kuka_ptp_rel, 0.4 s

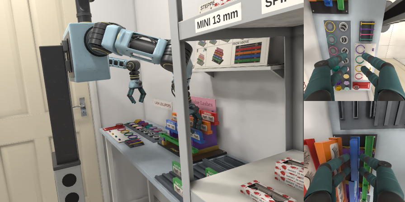R joints 66 45 -100 102 -128 62 69, 467 -171 139, 24 1 -97, -97 0 -24, 19, tips 19 -17 131, 19 18 131, -19 18 131, -19 -17 131. L joints 75 78 -94 126 -104 76 -130, 368 294 244, 1 0 -100, -100 -1 -1, 32, tips 19 24 131, 19 -24 132, -19 -25 132, -19 24 131. Torso joints 902. Base. Camera -145 -1118 451, 39 91 -14, 91 -41 -9

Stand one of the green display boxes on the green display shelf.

R: PTP_REL {A1 -0.65, A2 10.34, A3 -0.76, A4 12.55, A5 -1.66, A6 1.84, A7 1.61}
R: GRIP(24.3)
R: SET_index({index_x 0.0, index_y -0.1, index_z 0.0})
R: SET_middle({middle_x 0.0, middle_y -0.2, middle_z 1.1})
L: PTP_REL {A1 0.01, A2 0.04, A3 0.01, A4 0.11, A5 -0.03, A6 0.03, A7 0.08}
L: GRIP(31.5)
